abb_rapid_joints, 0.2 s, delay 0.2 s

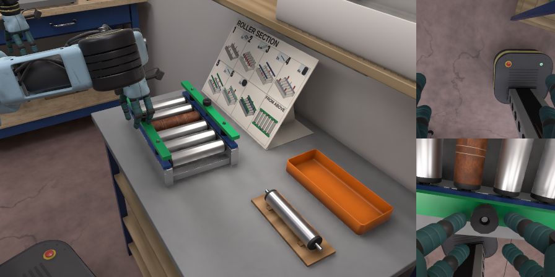R joints 117 54 -124 118 99 -73 157, 420 -212 924, 0 0 -100, -16 -99 0, 35, tips 18 -26 131, 19 25 131, -19 25 131, -19 -25 131. L joints 105 86 -93 137 -81 97 -39, 329 291 993, 0 0 -100, 0 -100 0, 112, tips 19 66 131, 19 -66 131, -19 -66 131, -19 66 131. Torso joints 674. Base. Camera -51 -958 1482, 57 57 -59, 70 -71 0
T_ROB_R: MoveAbsJ [116.8,54.0,-123.5,117.5,98.8,-73.1,157.0], vmax, fine, tool0;
T_ROB_R: g_MoveTo 35.1;
T_ROB_R: Set_thumb [18.4,-25.9,130.8];
T_ROB_R: Set_index [18.6,25.5,130.9];
T_ROB_R: Set_middle [-18.6,25.2,131.2];
T_ROB_R: Set_ring [-18.6,-25.2,131.2];
T_ROB_L: MoveAbsJ [104.6,85.9,-93.2,136.6,-81.0,97.1,-38.8], vmax, fine, tool0;
T_ROB_L: g_MoveTo 111.7;
T_ROB_L: Set_thumb [18.5,66.1,131.0];
T_ROB_L: Set_index [18.6,-66.1,131.0];
T_ROB_L: Set_middle [-18.6,-66.1,131.0];
T_ROB_L: Set_ring [-18.6,66.1,131.0];
Set_torso [673.7];
Set_base [0.0,0.0,0.0];

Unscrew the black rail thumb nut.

T_ROB_R: MoveAbsJ [116.7,54.0,-123.5,117.5,98.8,-73.1,156.8], vmax, fine, tool0;
T_ROB_R: g_MoveTo 20.7;
T_ROB_R: Set_thumb [18.4,-17.9,129.6];
T_ROB_R: Set_index [18.6,14.8,129.1];
T_ROB_R: Set_middle [-18.6,14.4,128.8];
T_ROB_R: Set_ring [-18.6,-14.4,128.8];
Set_base [0.2,0.1,0.0];
